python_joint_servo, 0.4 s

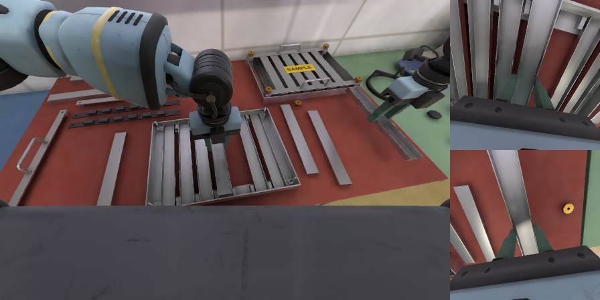R joints 108 71 -72 95 87 -98 15, 497 -461 82, 1 -1 -100, 16 -99 1, 36. L joints 133 16 -106 110 -81 75 100, 417 22 51, 0 0 -100, 17 -99 0, 36. Torso joints 384. Base. Head 0 60. Camera 189 0 419, 50 0 -87, 0 -100 0
right.servo_j([1.887, 1.233, -1.262, 1.665, 1.515, -1.707, 0.254])
right.gripper.move(0.036)
left.servo_j([2.319, 0.287, -1.849, 1.915, -1.413, 1.303, 1.744])
left.gripper.move(0.036)
torso.move(0.384)
base.move(0.000, 0.000, 0.000)
head.move(-0.001, 1.048)

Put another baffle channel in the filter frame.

right.servo_j([1.888, 1.233, -1.261, 1.666, 1.515, -1.709, 0.255])
right.gripper.move(0.027)
left.servo_j([2.323, 0.285, -1.861, 1.938, -1.450, 1.289, 1.781])
left.gripper.move(0.026)
head.move(-0.002, 1.046)
